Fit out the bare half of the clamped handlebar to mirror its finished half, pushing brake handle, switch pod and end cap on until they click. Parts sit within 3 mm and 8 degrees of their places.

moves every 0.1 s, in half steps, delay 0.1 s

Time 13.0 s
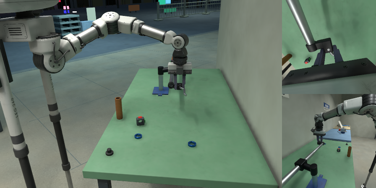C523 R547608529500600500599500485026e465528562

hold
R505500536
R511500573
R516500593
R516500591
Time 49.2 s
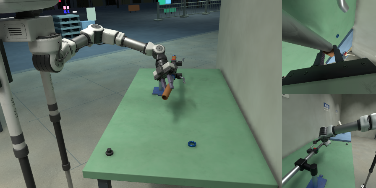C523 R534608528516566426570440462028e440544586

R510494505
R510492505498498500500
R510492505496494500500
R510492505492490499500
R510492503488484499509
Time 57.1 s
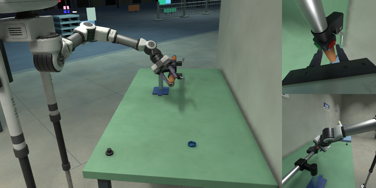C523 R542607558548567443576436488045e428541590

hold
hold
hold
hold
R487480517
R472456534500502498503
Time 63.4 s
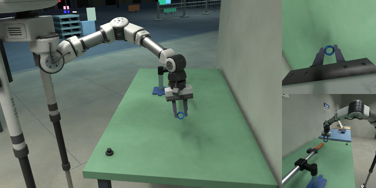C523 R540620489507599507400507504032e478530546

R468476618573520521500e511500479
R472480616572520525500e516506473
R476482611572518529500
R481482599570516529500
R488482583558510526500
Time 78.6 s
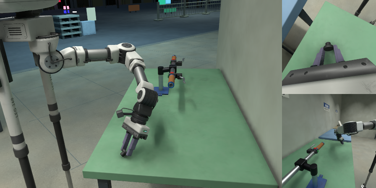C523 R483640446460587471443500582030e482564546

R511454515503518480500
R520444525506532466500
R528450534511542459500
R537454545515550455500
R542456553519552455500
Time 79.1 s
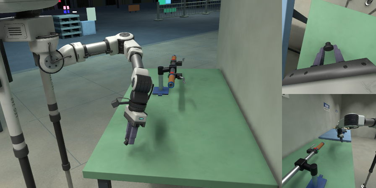C523 R488628453481597487471507595030e482547546

R550458564523554457500
R555460570527554462500
R561462576531554464500
R563464581534552466500e479466519
R564468585538552469500e480480525
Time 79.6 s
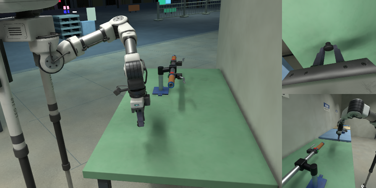C523 R503617472515598513518485597030e477531548

R566470587540550471500e480494529
R566472591544550473500e480500531
R566474589548548475500e482506531
R564476589552544478500e484506529
R560478586554542480500e483490519
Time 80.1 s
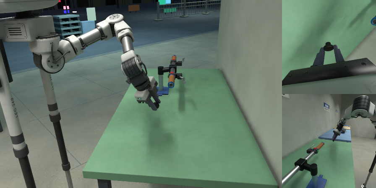C523 R520610495547581535548443567030e472530556

R556482584557540482500e487488511
R553482580559536484500e492490505
R547486575561532486500e496484496
R541488569561528488500e501474482
R530490558553522492500e504476478
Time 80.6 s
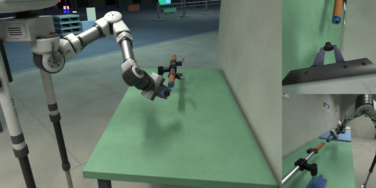C523 R533606515570550552552415512030e470526556

R521492548541514493500e503484486
R513496537522508496500
R508498527
R503500516
R502500506
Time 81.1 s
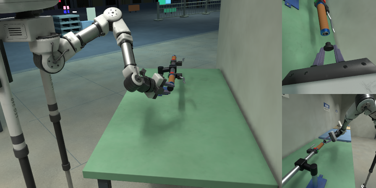C523 R536605524575537555549413492030e469523555

hold
hold
hold
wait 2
R501502518
R502504536500498502500
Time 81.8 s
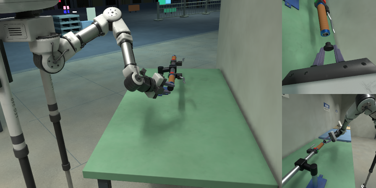C523 R536605525575537555549413492030e468523556

R503504538
R504500528
R503500518
R501500514
R497498510502498500500
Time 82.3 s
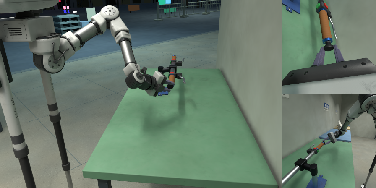C523 R537605532574538555550414493030e465521559

R494496506504492498500
R496498506510482499500
R500500506516472497500e544534467
R501500508518468497500
R503502508516472497500
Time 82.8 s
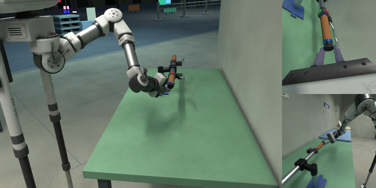C523 R538605533565531570550414492030e472526553

R501502508510484499500
R500500504
hold
hold
R501500514
R504500528
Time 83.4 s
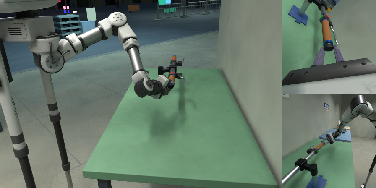C523 R538606534560527575550414492030e474528551

R504500532
R506500534500498500500
hold
hold
hold
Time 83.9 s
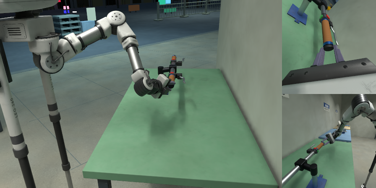C523 R538606535561528574550414492030e473527552

R503500514
R500500498502496500515e509512493
R500500496502496500500e506512498
Re502504500
hold
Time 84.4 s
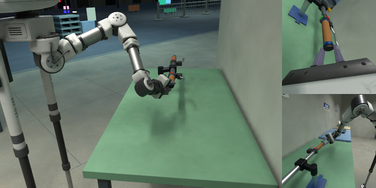C523 R538606535560528575550414492030e474529551

hold
R500500500
hold
hold
hold
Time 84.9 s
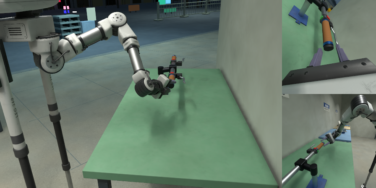C523 R538606535559528576550414492045e474529551

hold
R475482462500500500514
R453460427500500500525
R460432411e511474461
R483422423e504468466
R497446454
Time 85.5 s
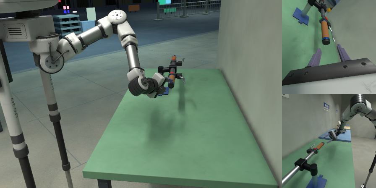C523 R532596521560528575550414492066e476523544

R501478482
hold
hold
hold
hold
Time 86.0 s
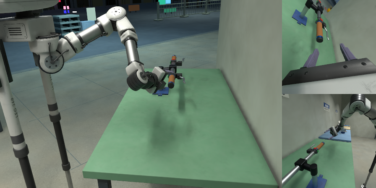C523 R532591517559528576550414492070e476522543

hold
hold
hold
hold
hold
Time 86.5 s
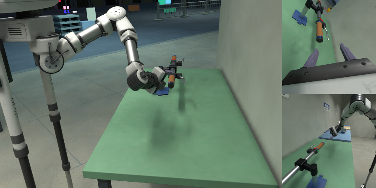C523 R532591517559528576550414492070e476522543

done
